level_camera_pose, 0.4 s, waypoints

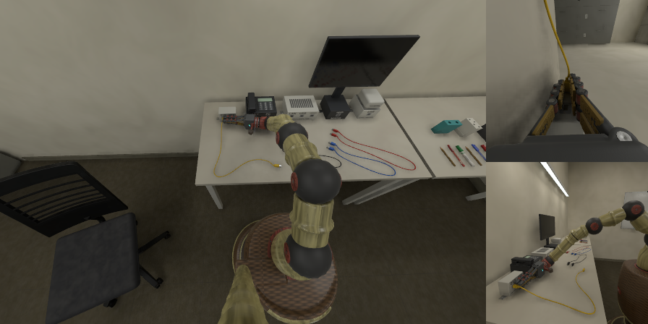R -104 765 719, -99 6 14, -6 -100 -2, 12. Base. Camera 806, 0 88 48, 100 0 0
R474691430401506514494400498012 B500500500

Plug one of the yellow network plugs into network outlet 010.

R474691429401505512494400498027
